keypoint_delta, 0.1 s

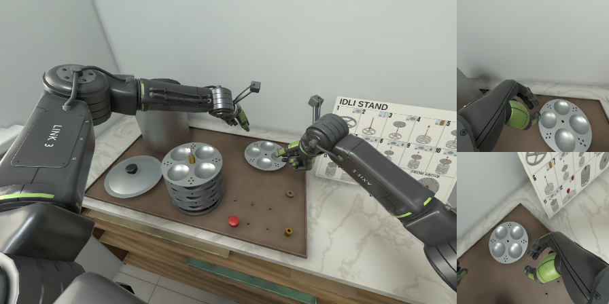R 175 435 447, -61 68 41, 79 57 24, 19, tips 15 29 124, 23 64 125, 7 64 125, -10 40 66, -21 39 60. L 64 414 583, 48 87 9, 20 -1 -98, 12, tips 15 -34 124, 24 -60 125, 6 -60 125, -10 -40 66, -22 -39 59. Base. Camera 1440, 0 68 73, 100 0 0

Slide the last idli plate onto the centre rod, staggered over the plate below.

R514532497503468540501487519t500500500i500501500m500500499r500500500l500500500 L536535524501499520486499525t500500500i500500500m500500500r500500499l500500500 B500500500
